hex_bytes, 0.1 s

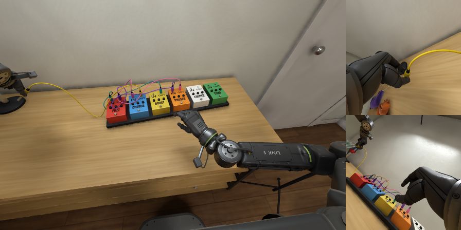R 19 393 316, -54 56 63, -37 -83 43, 15, tips 13 20 104, 13 59 106, 5 37 62, -8 34 56, -18 33 50. L -574 338 410, -24 97 7, 61 20 -76, 2, tips 12 -27 104, 13 -48 106, 6 -37 54, -8 -34 49, -18 -33 44. Base. Head -6 49. Camera 555, 0 76 65, 100 0 0

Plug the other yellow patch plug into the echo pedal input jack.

800800800800800800D038008008008008008008008008008008008008008008008C78B87D47EC8CB776FE5800800800800800800800800800800800800800800800800800800800800
